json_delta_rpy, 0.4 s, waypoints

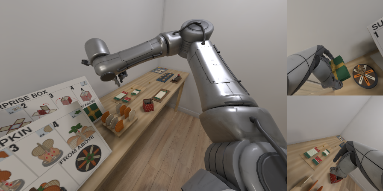R 640 -176 262, 12 -12 -99, 69 -70 17, 9, tips 16 33 134, 17 69 136, 6 47 80, -11 43 71. L 515 494 235, 6 4 -100, -82 -57 -7, 51, tips 11 -5 133, 16 -95 133, 7 -48 68, -11 -47 60. Base. Camera 131 -42 512, 72 -41 -56, -50 -87 0

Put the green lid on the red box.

{"right": {"position": {"x": 0.6, "y": 0.0, "z": -0.4}, "grip": 0.09, "thumb": {"thumb_x": -0.2, "thumb_y": 0.1, "thumb_z": 0.0}, "index": {"index_x": -0.2, "index_y": -0.1, "index_z": -0.1}, "middle": {"middle_x": -0.1, "middle_y": 0.1, "middle_z": 0.2}, "ring": {"ring_x": 0.0, "ring_y": 0.0, "ring_z": 0.1}}, "left": {"position": {"x": 15.4, "y": -140.2, "z": 36.5}, "rotation": {"roll": 3.8, "pitch": -4.9, "yaw": -0.5}, "grip": 0.34, "thumb": {"thumb_x": -1.0, "thumb_y": -12.1, "thumb_z": 0.0}, "index": {"index_x": 0.6, "index_y": 11.7, "index_z": -0.5}, "middle": {"middle_x": -0.5, "middle_y": 0.2, "middle_z": 0.6}, "ring": {"ring_x": 0.0, "ring_y": -0.1, "ring_z": 0.0}}, "base": {"forward": 0.0, "left": 0.1, "turn_left": 0.0}}
